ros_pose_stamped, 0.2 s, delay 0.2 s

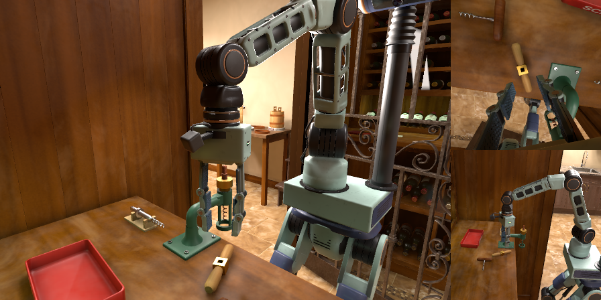R 504 19 95, 1 0 -100, 46 -89 0, 46. Base. Camera 821 349 338, -69 -69 -23, -71 71 0
pose: {position: {x: 0.5042, y: 0.0192, z: 0.0949}, orientation: {x: 0.971, y: 0.237, z: 0.005, w: 0.001}}
gripper: {position: 0.0456}
base: {forward: 0.0000, left: 0.0000, turn_left: 0.000}

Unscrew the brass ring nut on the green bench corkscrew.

pose: {position: {x: 0.4599, y: -0.0224, z: 0.1687}, orientation: {x: 0.975, y: 0.221, z: 0.005, w: 0.001}}
gripper: {position: 0.0496}
base: {forward: -0.0001, left: -0.0003, turn_left: 0.000}
